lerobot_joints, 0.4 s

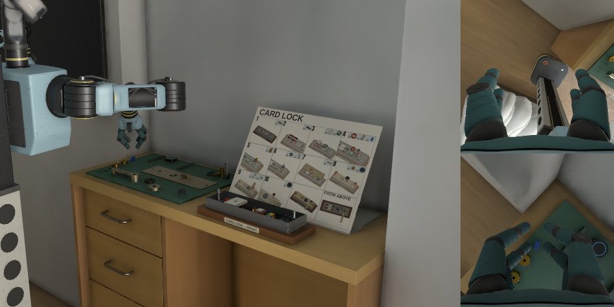R joints 86 27 -96 100 -113 63 -48, 520 4 75, 36 26 -89, 59 -80 1, 19, tips 19 -18 131, 19 17 131, -19 17 131, -19 -18 131. L joints 130 86 -97 134 -64 111 -14, 299 302 256, 0 0 -100, 39 -92 0, 112, tips 19 66 131, 19 -66 131, -19 -66 131, -19 66 131. Torso joints 652. Base. Camera -998 -1408 613, 81 52 -27, 54 -84 0
{"right_j1.pos": 86.4, "right_j2.pos": 27.2, "right_j3.pos": -95.7, "right_j4.pos": 100.5, "right_j5.pos": -112.7, "right_j6.pos": 62.9, "right_j7.pos": -47.5, "right_grip.pos": 17, "right_thumb_x.pos": 18.6, "right_thumb_y.pos": -17.7, "right_thumb_z.pos": 131.2, "right_index_x.pos": 18.6, "right_index_y.pos": 17.3, "right_index_z.pos": 131.0, "right_middle_x.pos": -18.6, "right_middle_y.pos": 17.3, "right_middle_z.pos": 130.8, "right_ring_x.pos": -18.6, "right_ring_y.pos": -17.6, "right_ring_z.pos": 131.0, "left_j1.pos": 130.0, "left_j2.pos": 86.4, "left_j3.pos": -96.6, "left_j4.pos": 134.4, "left_j5.pos": -64.0, "left_j6.pos": 111.2, "left_j7.pos": -14.4, "left_grip.pos": 100, "left_thumb_x.pos": 18.6, "left_thumb_y.pos": 66.1, "left_thumb_z.pos": 131.0, "left_index_x.pos": 18.6, "left_index_y.pos": -66.1, "left_index_z.pos": 131.0, "left_middle_x.pos": -18.6, "left_middle_y.pos": -66.1, "left_middle_z.pos": 131.0, "left_ring_x.pos": -18.6, "left_ring_y.pos": 66.1, "left_ring_z.pos": 131.0, "t1.pos": 652.5, "forward.pos": 0.0, "left.pos": 0.0, "turn_left.pos": 0.0}

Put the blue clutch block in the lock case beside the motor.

{"right_j1.pos": 86.3, "right_j2.pos": 27.7, "right_j3.pos": -95.8, "right_j4.pos": 100.9, "right_j5.pos": -112.9, "right_j6.pos": 62.7, "right_j7.pos": -47.6, "right_grip.pos": 17, "right_thumb_x.pos": 18.6, "right_thumb_y.pos": -17.6, "right_thumb_z.pos": 131.5, "right_index_x.pos": 18.6, "right_index_y.pos": 17.9, "right_index_z.pos": 131.2, "right_middle_x.pos": -18.6, "right_middle_y.pos": 17.6, "right_middle_z.pos": 130.9, "right_ring_x.pos": -18.6, "right_ring_y.pos": -17.3, "right_ring_z.pos": 131.5, "left_j1.pos": 130.0, "left_j2.pos": 86.4, "left_j3.pos": -96.6, "left_j4.pos": 134.4, "left_j5.pos": -64.0, "left_j6.pos": 111.2, "left_j7.pos": -14.4, "left_grip.pos": 100, "left_thumb_x.pos": 18.6, "left_thumb_y.pos": 66.1, "left_thumb_z.pos": 131.0, "left_index_x.pos": 18.6, "left_index_y.pos": -66.1, "left_index_z.pos": 131.0, "left_middle_x.pos": -18.6, "left_middle_y.pos": -66.1, "left_middle_z.pos": 131.0, "left_ring_x.pos": -18.6, "left_ring_y.pos": 66.1, "left_ring_z.pos": 131.0, "t1.pos": 652.5, "forward.pos": 0.1, "left.pos": 0.0, "turn_left.pos": 0.0}
